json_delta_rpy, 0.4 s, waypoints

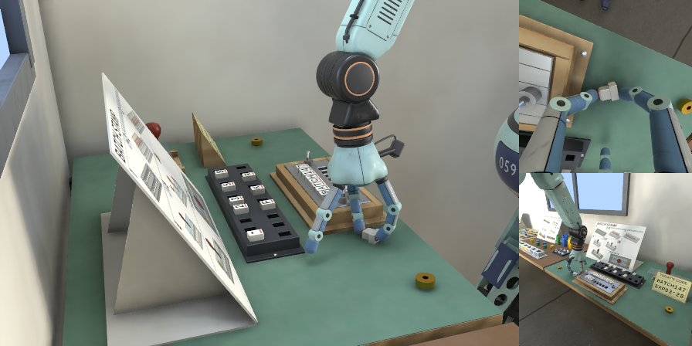R 470 120 839, -6 10 -99, 25 97 9, 88, tips 0 -22 149, 26 16 147, -91 52 134. Base. Camera 880 904 1307, -27 -88 -38, -95 32 -5

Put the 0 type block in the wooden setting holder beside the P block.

{"arm": {"position": {"x": 0.0, "y": 0.8, "z": -1.8}, "rotation": {"roll": 0.3, "pitch": 0.0, "yaw": 0.0}, "grip": 0.65, "thumb": {"thumb_x": 0.0, "thumb_y": -9.6, "thumb_z": -4.7}, "index": {"index_x": -0.9, "index_y": -0.8, "index_z": 0.1}, "middle": {"middle_x": -0.2, "middle_y": 0.1, "middle_z": -0.2}}, "base": {"forward": 0.0, "left": 0.1, "turn_left": 0.0}}
